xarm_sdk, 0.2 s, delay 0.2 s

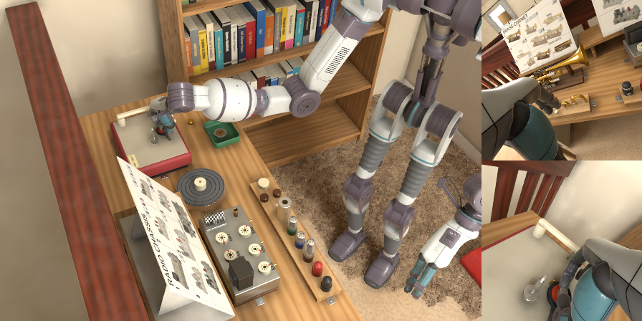R 587 -621 76, 0 -1 -100, -22 -98 1, 1, tips 24 42 132, 29 71 135, 9 56 79. L 555 356 210, 0 0 -100, -100 0 0, 119, tips 21 14 152, 30 -130 154, 6 -130 154. Base. Camera 1369 478 1404, -48 -45 -75, -68 73 0
right.set_servo_cartesian([587.1, -621.4, 75.7, 179.5, -0.3, -12.6])
right.set_gripper_position(5)
right.move_thumb(23.9, 42.5, 132.2)
right.move_index(28.9, 71.3, 135.2)
right.move_middle(8.7, 55.8, 78.8)
left.set_servo_cartesian([554.8, 356.4, 210.3, 180.0, 0.1, -90.0])
left.set_gripper_position(850)
left.move_thumb(21.4, 13.5, 151.9)
left.move_index(29.9, -129.6, 153.6)
left.move_middle(5.8, -130.1, 154.5)
base.move(0.0, 0.0, 0.0)

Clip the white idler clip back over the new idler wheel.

right.set_servo_cartesian([587.4, -621.1, 80.5, 179.7, -0.1, -12.6])
right.set_gripper_position(0)
right.move_thumb(26.3, 56.2, 126.3)
right.move_index(29.8, 56.3, 126.8)
right.move_middle(8.7, 55.8, 78.7)
left.set_servo_cartesian([555.9, 356.0, 212.3, 180.1, 0.2, -90.0])
base.move(0.1, 0.0, 0.0)
